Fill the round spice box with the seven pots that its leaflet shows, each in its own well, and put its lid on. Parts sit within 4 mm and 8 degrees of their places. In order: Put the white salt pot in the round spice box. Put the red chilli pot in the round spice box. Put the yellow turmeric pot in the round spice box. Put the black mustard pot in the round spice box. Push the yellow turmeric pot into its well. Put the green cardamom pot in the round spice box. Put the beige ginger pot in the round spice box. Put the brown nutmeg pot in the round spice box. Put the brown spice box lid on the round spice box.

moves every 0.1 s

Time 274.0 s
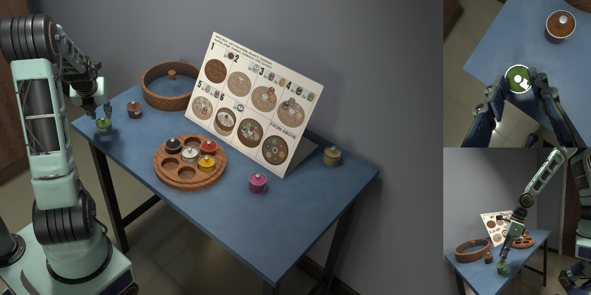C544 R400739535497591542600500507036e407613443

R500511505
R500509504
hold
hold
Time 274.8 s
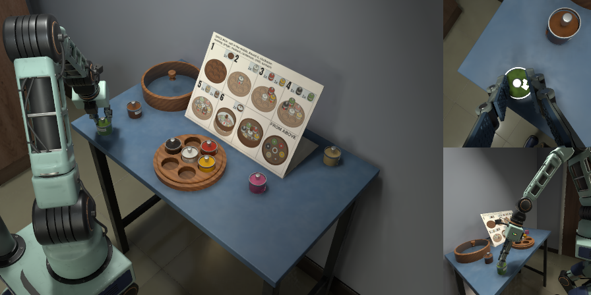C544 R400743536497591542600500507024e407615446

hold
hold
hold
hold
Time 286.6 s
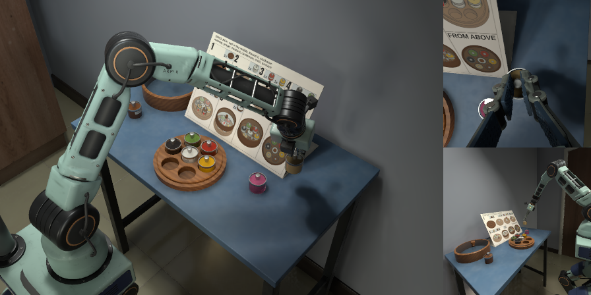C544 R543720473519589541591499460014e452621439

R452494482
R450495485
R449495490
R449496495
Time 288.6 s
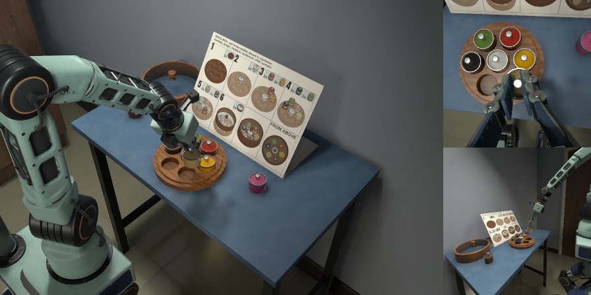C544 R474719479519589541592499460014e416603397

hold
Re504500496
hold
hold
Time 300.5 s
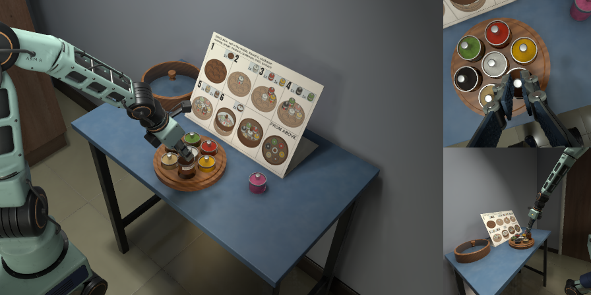C544 R469731484531591529568500426014e392607431

R500508499
R500509499
R500507500
R500507500
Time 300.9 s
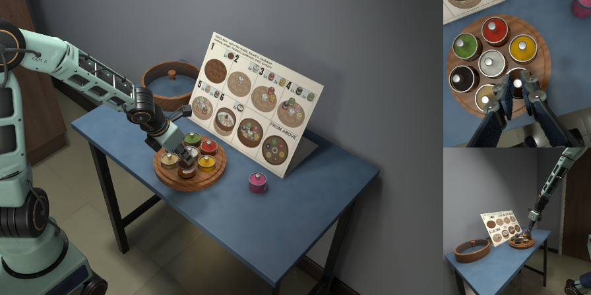C544 R469735484531591529568500426014e394608433

R500508500
R500508500
R500508500
R500507500
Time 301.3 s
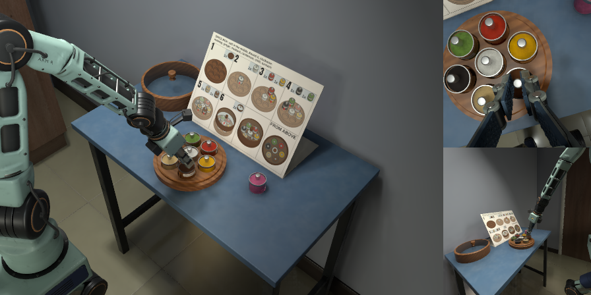C544 R469738484531591528568500426014e397609435

R499507500
hold
hold
hold
R501501500500500500522
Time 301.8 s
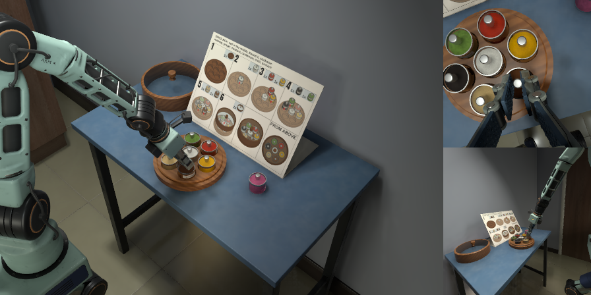C544 R469740484531591529568500426014e398609435

hold
hold
R500500500
hold
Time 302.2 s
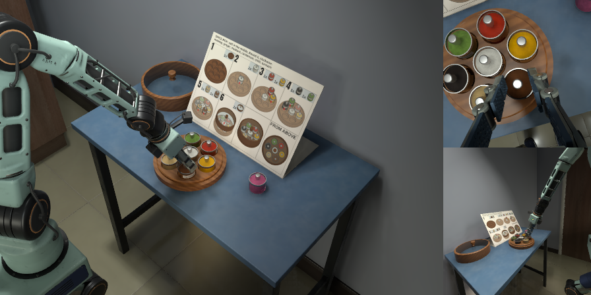C544 R469740484531591529568500426036e398609435

hold
R499495499
R498486498
R495481503
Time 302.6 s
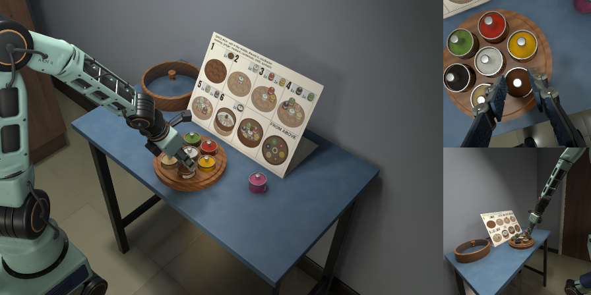C544 R469737483531591529568500426036e396608433

R494481512
R493484525500499500516
R491487538500497500500e484506518
R490490547500495500500
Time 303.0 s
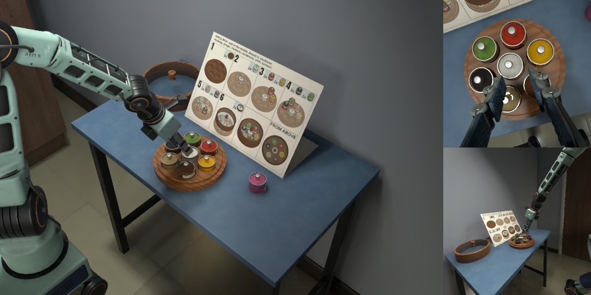C544 R466730491530591529569501427039e389609436

R489491553500494499500
R490493553501492499500
R489494555502490499500
R490494554502490499500
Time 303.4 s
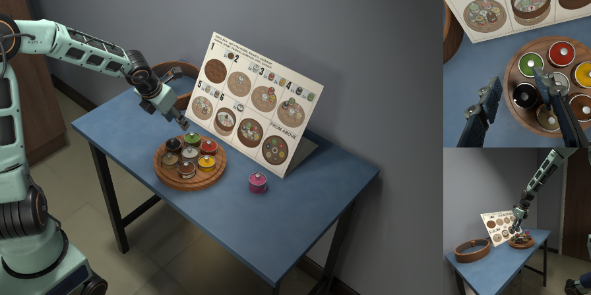C544 R462727514528590532576500435052e386614447

R490494555502489499500
R490496554502489499500
R490497555502489499500e503517525
R490497554502489500500e503519526
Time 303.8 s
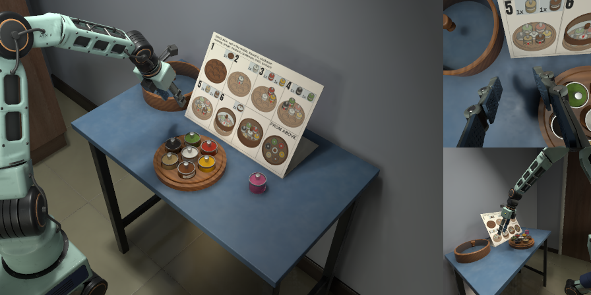C544 R457725541523589538586500449052e387621458

R490497555502490500500e506521526
R491498554502491499500
R491499554502492499500
R491502553502493499500
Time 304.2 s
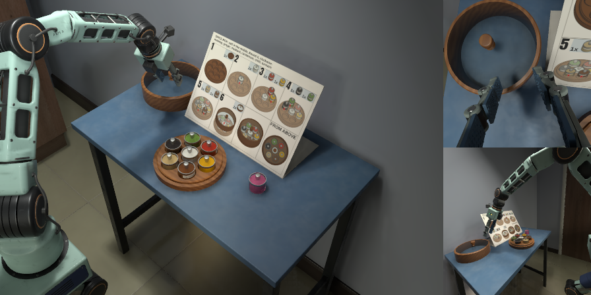C544 R453724565518589542592500462052e390631470

R492504552502495500500
R494507544501497500500
R498510531
R499509518
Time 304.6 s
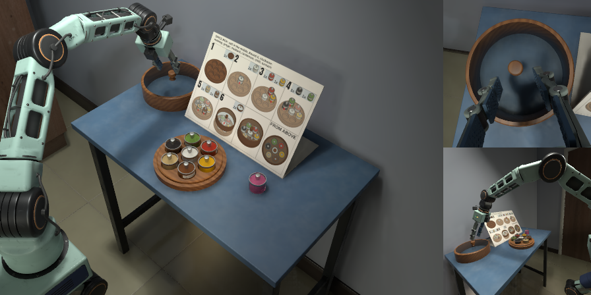C544 R450727584516589543594500467052e394645481

R501505508
hold
hold
hold
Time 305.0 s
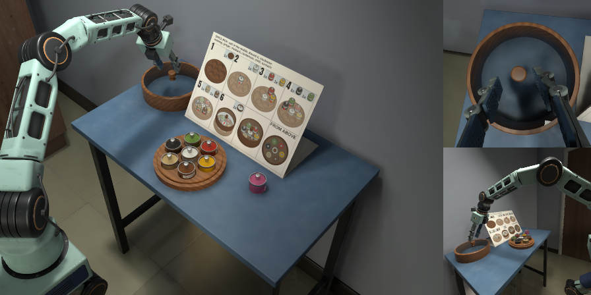C544 R450729586516588544594500467052e395647482

hold
hold
R501499500
hold
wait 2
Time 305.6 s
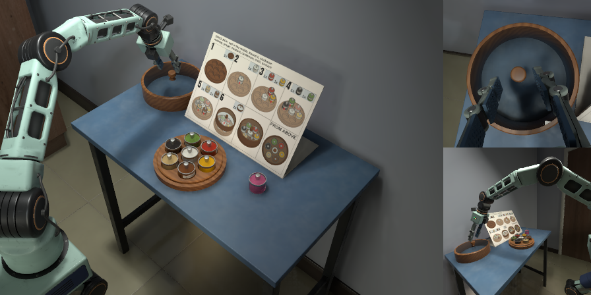C544 R451728586516588544594500467052e395647482

R501508502
R502516505
R503519506
R503515506
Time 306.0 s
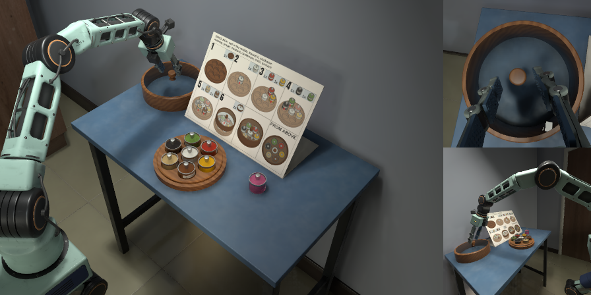C544 R451734587516588544594500467052e396650483

R502512505
R501508505
R500505502
R500501500
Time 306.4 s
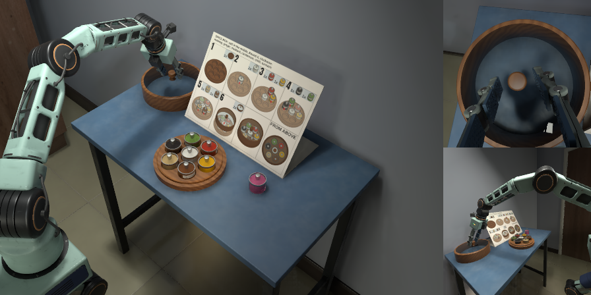C544 R452738589516588544594500466052e397654485

hold
R500499500500500500460
R500500500500500500460
R500500500500500500460
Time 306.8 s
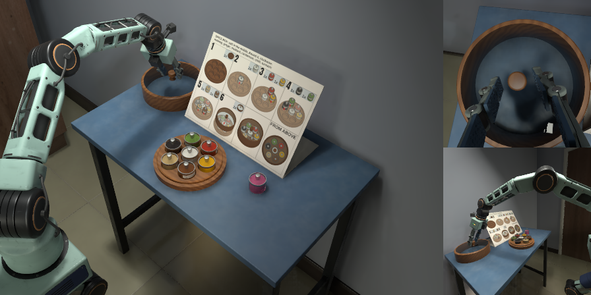C544 R452738589516588544594500467045e397654485

R500500500500500500460
R500500500500500500467
hold
hold
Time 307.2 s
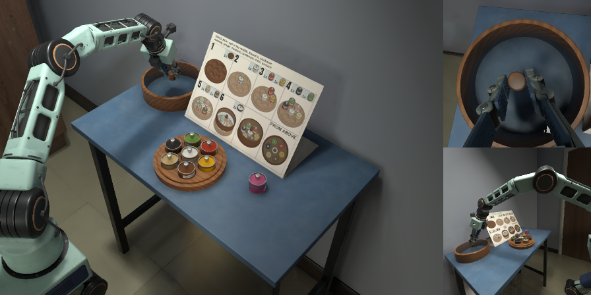C544 R452738589516588544594500466027e397654485

hold
R496491500e493497499
R491482499
R483472493
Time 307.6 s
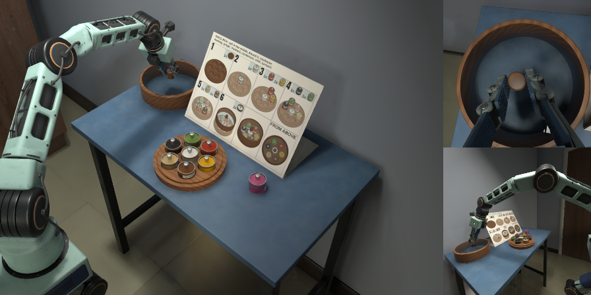C544 R451736589515589544594500467027e395652485

R476468484501501499500
R472469474501503500500
R472473465500504501500
R476477458499505500500
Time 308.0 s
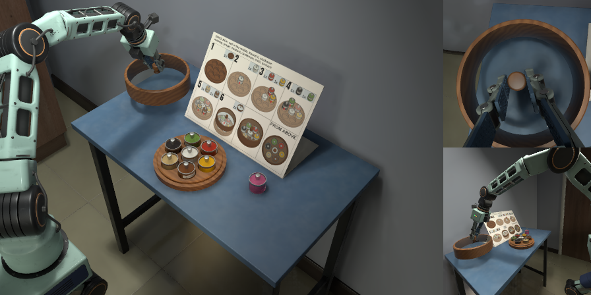C544 R439723578517588545593500463027e383636475

R482480454499505500500
R489484451499505501500e481469464
R497486448499506501500
R503488447499507501500
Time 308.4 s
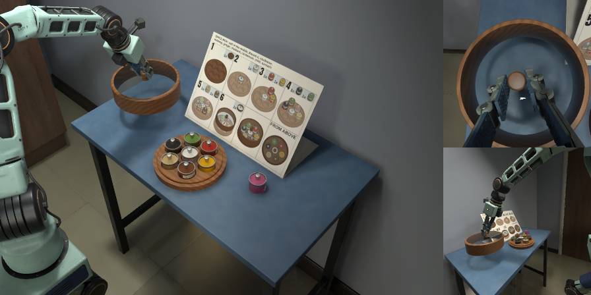C544 R433716560520588543590500457027e374622459

R509490448499507500500
R514492449499507500500
R518493449499507500500
R524494451500506500500
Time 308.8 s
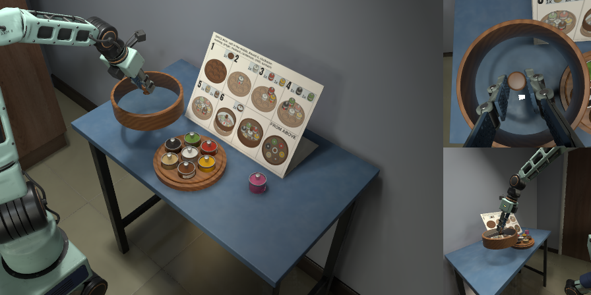C544 R438712535525588540584500447027e375612442

R527496454500506500500e510488474
R531498456499506501500
R533498458499506500500
R537499459500505500500
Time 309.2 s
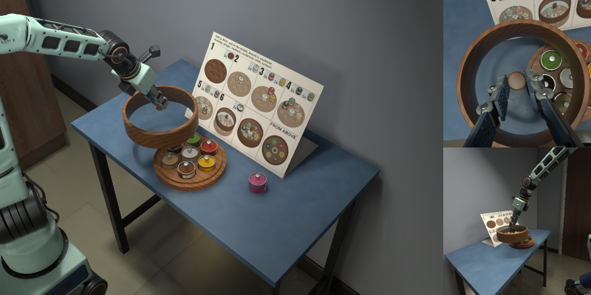C544 R451711516528588538580500439027e380607431

R536501463500504500500
R537505467
R534508473499502499500
R524511482
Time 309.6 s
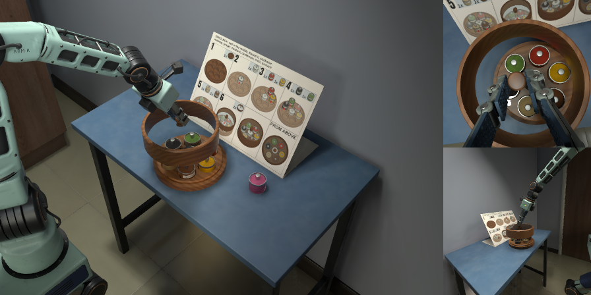C544 R467714501529588537577501437027e388606428

R514513491
R506508497
R501502499
hold
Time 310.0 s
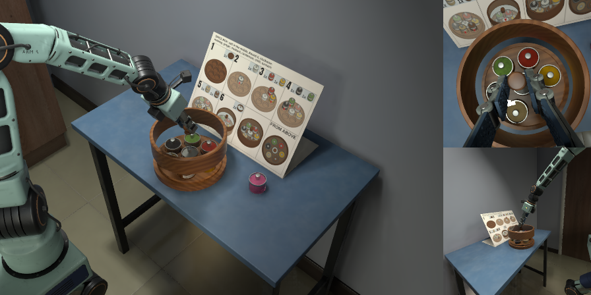C544 R470717499530588536577500436027e390607430

hold
R500508500
R500517500
R501520500
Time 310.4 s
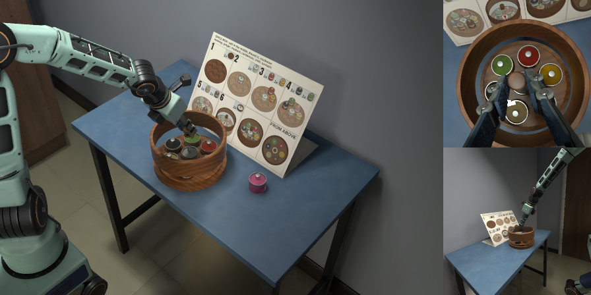C544 R470722499530588536577500436027e391608433

R500516500
R500512499
R500510499
R500507500
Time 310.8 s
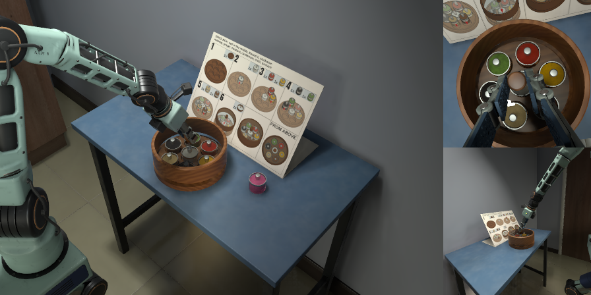C544 R471728499530588536577500436027e394609436

R499507500
R499507500e502503507
R500507499e502503506
hold
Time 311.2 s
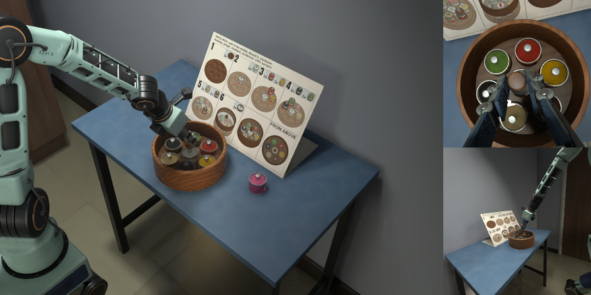C544 R470731499530588536577500436027e395610438

hold
R500501499
hold
R500503499500500500525
hold
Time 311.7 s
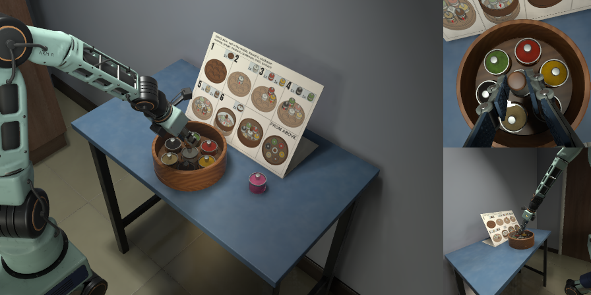C544 R470732499530588536577500436031e395610438

R500501500
hold
R500498500
R498492498
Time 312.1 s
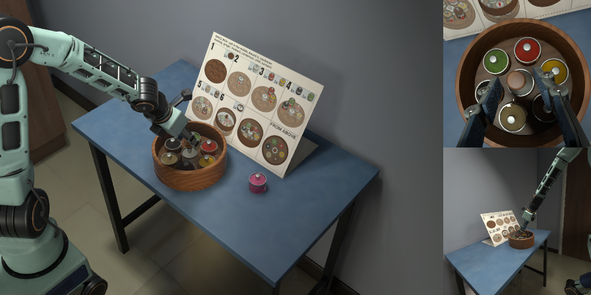C544 R470732499530588536577500436052e395610438

R495483495
R492472492
R492466490
R491464489499500501500
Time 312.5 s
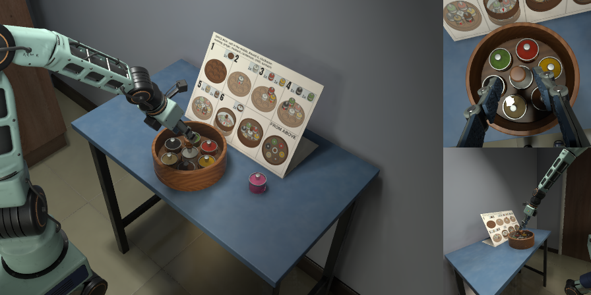C544 R468723496530588537577500436052e390606428

R491465489
R493471491
R496479494
R499488497
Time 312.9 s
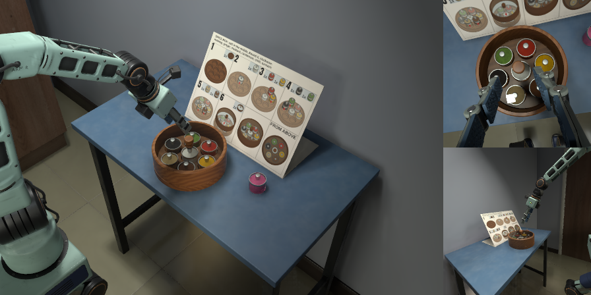C544 R464708492530588536577500436052e394603408

hold
hold
hold
hold
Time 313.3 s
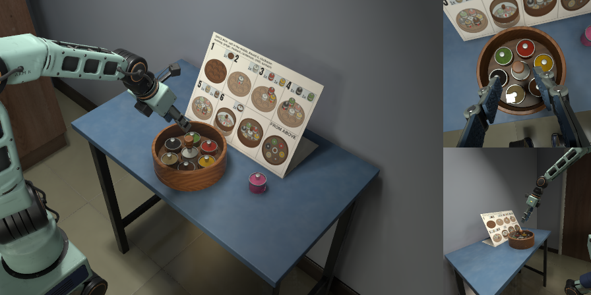C544 R464707492530588536577500436052e395603406

hold
hold
hold
hold
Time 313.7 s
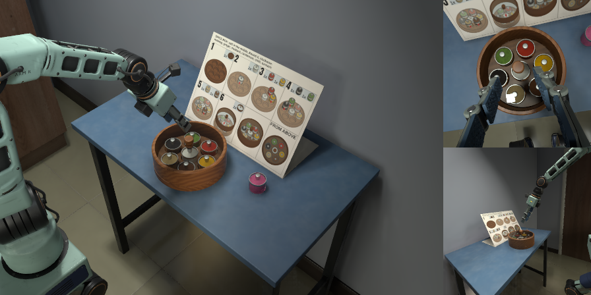C544 R464707492530588536577500436052e395603406

hold
hold
hold
hold
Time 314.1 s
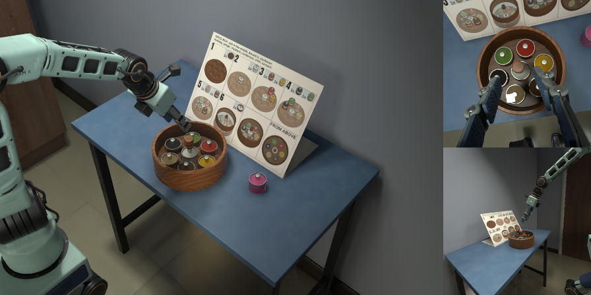C544 R464707492530588536577500436052e395603406

done
